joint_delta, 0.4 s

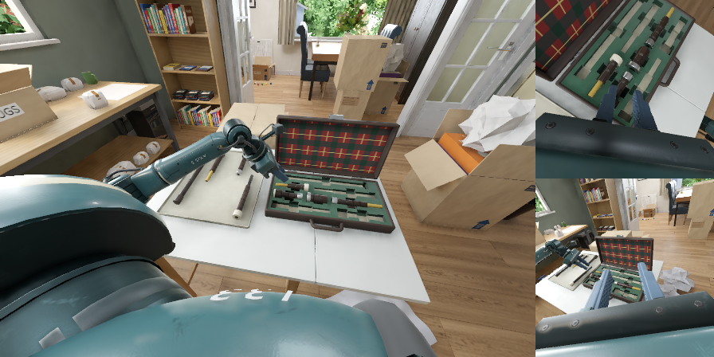R joints 4 76 18 118 -58 44 -35, 456 -273 399, 63 75 -21, 77 -63 5, 41. L joints 33 52 -30 110 -110 71 -12, 505 221 147, 42 -45 -79, -73 -68 0, 25. Torso joints 357. Base. Head 30 43. Camera 101 41 540, 63 37 -68, 50 -86 0

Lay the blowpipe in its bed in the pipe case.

R705568258485481436544500 L490519513535483503558500 T499 B500500500 E500500
